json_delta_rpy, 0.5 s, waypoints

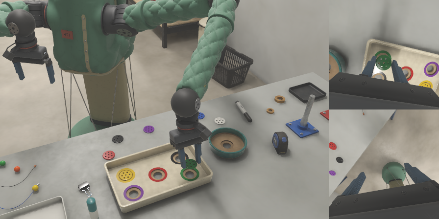R 638 73 228, 0 0 -100, 0 -100 0, 110. L 798 664 74, 22 15 -97, 57 -82 0, 44. Camera 1531 729 852, -78 -16 -61, -20 98 -1

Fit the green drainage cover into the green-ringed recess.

{"right": {"position": {"x": -0.4, "y": -0.4, "z": 0.5}, "rotation": {"roll": 0.1, "pitch": -0.1, "yaw": -0.1}}, "left": {"position": {"x": -0.9, "y": 0.1, "z": -11.2}, "rotation": {"roll": 0.0, "pitch": 0.4, "yaw": 0.1}, "grip": 0.36}}
